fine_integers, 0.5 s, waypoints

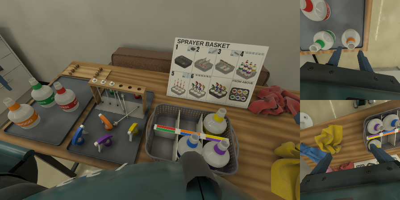R 363 -315 1119, 0 0 -100, 0 100 0, 110. L 324 660 1004, -1 1 -100, -97 25 1, 46. Base. Head 15 48. Camera 105 20 1376, 65 17 -74, 26 -97 0
36287,-31466,111897,5,-31411,-7,11000,32377,66048,100431,19208,-24846,-121,4619,0,0,0,2607,8377

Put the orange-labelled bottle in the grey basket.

36295,-31459,111923,5,-31415,-5,11000,32031,65849,95979,19216,-24852,-131,1919,13,-7,5,2609,8377
